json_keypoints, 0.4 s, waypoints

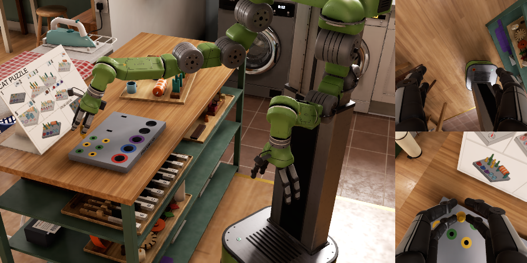R 748 -380 105, 42 -22 -88, -47 -88 0, 12, tips 18 -14 146, 18 15 147, -18 15 147, -18 -15 147. L 424 310 127, 0 0 -100, 0 -100 0, 126, tips 18 74 147, 18 -74 147, -18 -74 147, -18 74 147. Base. Camera 1283 1082 1016, -50 -68 -53, -81 59 1
{"right": {"points": [698.3, -353.5, 210.5, 755.6, -365.4, 104.6, 740.5, -394.1, 104.6], "thumb": [18.4, -13.9, 146.4], "index": [18.4, 14.5, 146.9], "middle": [-18.4, 14.9, 146.9], "ring": [-18.4, -14.9, 146.9]}, "left": {"points": [424.2, 309.5, 247.0, 424.0, 236.6, 126.9, 424.1, 382.7, 127.1], "thumb": [18.4, 74.0, 146.6], "index": [18.4, -74.1, 146.5], "middle": [-18.4, -74.1, 146.5], "ring": [-18.4, 74.1, 146.5]}, "base": [0.0, 0.0, 0.000]}

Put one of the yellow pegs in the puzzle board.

{"right": {"points": [691.2, -346.7, 189.7, 749.6, -359.1, 84.3, 734.4, -388.0, 84.4], "thumb": [18.4, -14.5, 146.6], "index": [18.4, 15.1, 147.0], "middle": [-18.4, 0.9, 140.9], "ring": [-18.4, 0.2, 140.7]}, "left": {"points": [424.1, 309.6, 246.9, 424.0, 236.7, 126.8, 424.1, 382.8, 127.0]}, "base": [0.0, 0.1, 0.000]}
